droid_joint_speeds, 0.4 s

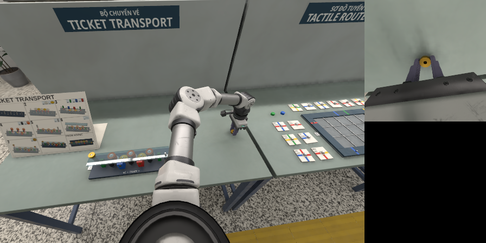R joints 5 96 117 69 73 68 -160, 743 -371 837, 0 -1 -100, 100 1 0, 27. Torso joints 682. Base. Camera 250 -10 1474, 69 -9 -72, -12 -99 0

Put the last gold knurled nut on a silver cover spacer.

[-0.02, 0.04, -0.02, 0.03, -0.02, 0.03, 0.00, 1.00, 0.000, 0.000, 0.000, 0.000]
